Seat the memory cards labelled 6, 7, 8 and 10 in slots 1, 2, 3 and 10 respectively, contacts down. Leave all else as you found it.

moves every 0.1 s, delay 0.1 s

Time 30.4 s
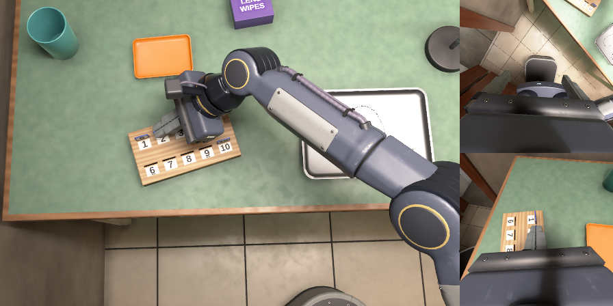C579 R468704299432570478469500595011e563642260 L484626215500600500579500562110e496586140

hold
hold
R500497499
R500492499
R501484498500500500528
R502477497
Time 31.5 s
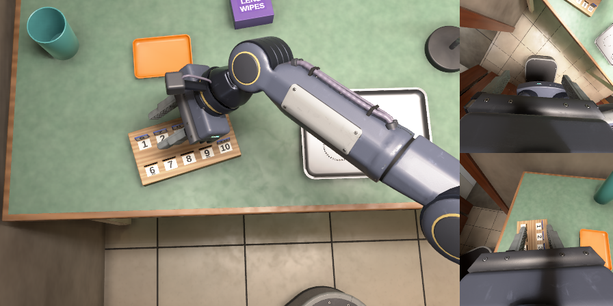C579 R472684293432570478469500595056e571625256 L484626215500600500579500562110e496586140

R509481486500500500540
R506489491500500500532
R503495496
R501499498
hold
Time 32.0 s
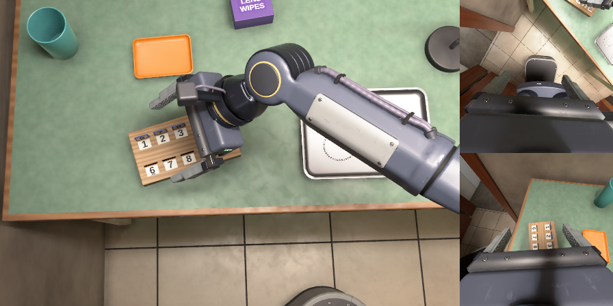C579 R475677288431569478470500595110e575619253 L484626215500600500579500562110e496586140

hold
R511497503
R524496507
R538494511e522490500
R545493513
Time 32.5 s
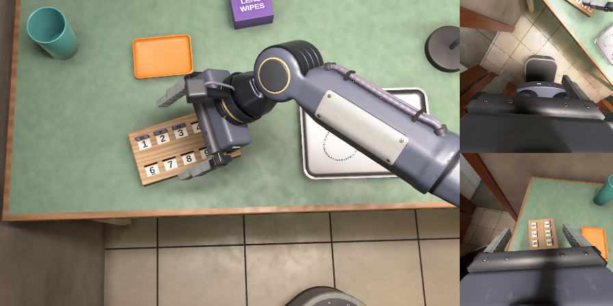C579 R481677290431569478470500595110e581616253 L484626215500600500579500562110e496586140

R541493512
R529495507
R515498503
hold
R500499499
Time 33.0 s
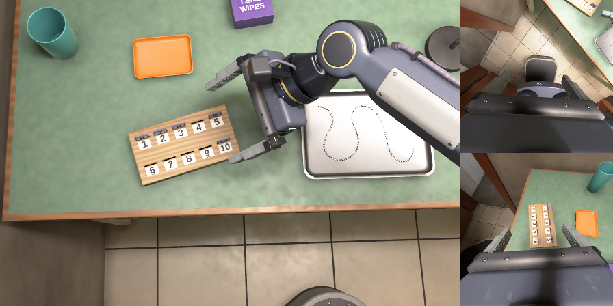C579 R497675295431569478470500595110e590613253 L484626215500600500579500562110e496587140

hold
hold
hold
hold
hold
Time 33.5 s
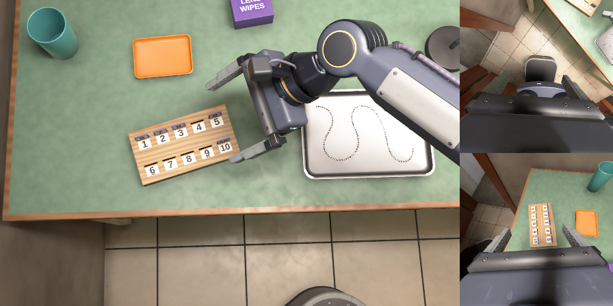C579 R497675295431569478470500595110e590613253 L484626215500600500579500562110e496587140

hold
hold
hold
hold
hold
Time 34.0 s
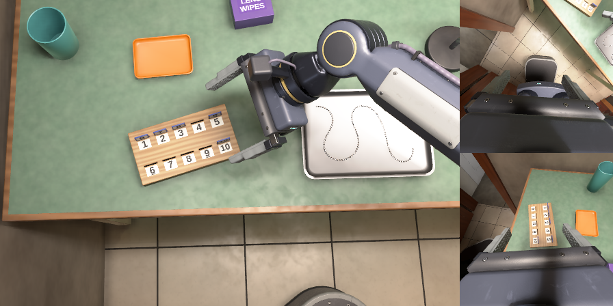C579 R497675295431569478470500595110e590613253 L484626215500600500579500561110e496587140

done
